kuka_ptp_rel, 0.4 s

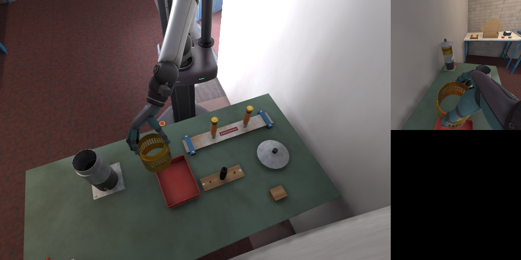R joints -39 17 -60 111 -33 13 112, 575 -165 349, 65 11 -75, 16 -99 0, 88, tips 15 -9 124, 19 94 126, 6 94 125, -13 95 121, -27 88 109. Torso joints 675. Base. Camera 926 -69 987, -51 8 -86, 18 98 -2

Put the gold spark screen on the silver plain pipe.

PTP_REL {A1 20.41, A2 0.64, A3 10.36, A4 -5.30, A5 8.34, A6 1.03, A7 -11.18}
GRIP(73.1)
